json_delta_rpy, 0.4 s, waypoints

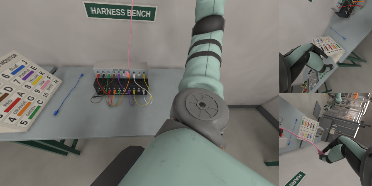R 417 -359 632, 80 -16 -58, 20 98 0, 1, tips 13 28 104, 13 48 105, 6 37 53. L 496 331 352, 18 18 -97, -72 70 -1, 15, tips 13 -20 104, 13 -59 105, 5 -36 62. Base. Head -47 46. Camera 84 -60 572, 42 -51 -75, -73 -68 5

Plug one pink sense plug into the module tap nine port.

{"right": {"position": {"x": 0.9, "y": 0.4, "z": -0.2}, "grip": 0.00, "thumb": {"thumb_x": 1.5, "thumb_y": 13.4, "thumb_z": -4.3}, "index": {"index_x": 2.0, "index_y": -12.8, "index_z": -4.3}, "middle": {"middle_x": -0.1, "middle_y": 0.0, "middle_z": 0.3}}, "left": {"position": {"x": 0.7, "y": 0.3, "z": -0.4}, "thumb": {"thumb_x": -0.5, "thumb_y": 0.6, "thumb_z": 0.7}, "index": {"index_x": 0.4, "index_y": 0.4, "index_z": 0.1}, "middle": {"middle_x": -0.1, "middle_y": -0.6, "middle_z": -0.3}}, "base": {"forward": -0.1, "left": -0.1, "turn_left": 0.0}, "head": {"pan": 6.0, "tilt": 1.9}}
